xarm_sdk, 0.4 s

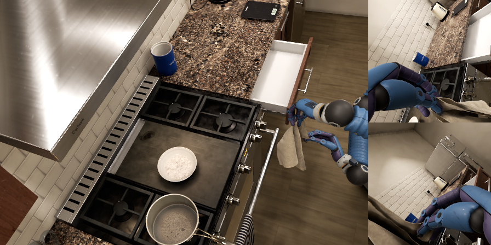R 844 -67 1053, 78 -60 16, -62 -78 12, 0, tips 13 38 143, 23 45 142, 6 48 143, -11 42 138. L 896 -74 1197, 21 -18 -96, -8 98 -20, 0, tips 14 -37 144, 22 -50 143, 6 -52 143, -10 -44 138. Camera 1418 565 2310, -9 -61 -79, -92 36 -17
right.set_servo_cartesian([843.7, -66.7, 1053.4, 35.0, -78.4, 106.9])
right.set_gripper_position(0)
right.move_thumb(13.0, 38.3, 142.9)
right.move_index(23.5, 45.1, 142.2)
right.move_middle(5.7, 47.8, 143.1)
right.move_ring(-10.9, 42.3, 137.7)
left.set_servo_cartesian([896.4, -73.8, 1197.2, -168.2, 10.9, -172.8])
left.set_gripper_position(0)
left.move_thumb(14.2, -37.1, 143.8)
left.move_index(22.5, -50.5, 142.9)
left.move_middle(6.3, -52.2, 143.5)
left.move_ring(-10.5, -44.1, 137.5)

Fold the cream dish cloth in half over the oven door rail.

right.set_servo_cartesian([820.4, -79.2, 1073.9, 80.9, -66.4, 63.7])
right.move_thumb(17.2, 66.3, 137.3)
right.move_index(19.6, 30.9, 134.3)
right.move_middle(5.5, 37.0, 138.0)
right.move_ring(-10.9, 42.2, 137.7)
left.set_servo_cartesian([896.1, -74.2, 1196.9, -168.3, 10.9, -172.8])
left.move_thumb(17.4, -63.6, 138.9)
left.move_index(19.6, -34.7, 135.6)
left.move_middle(5.7, -41.2, 138.2)
left.move_ring(-10.5, -44.9, 137.5)
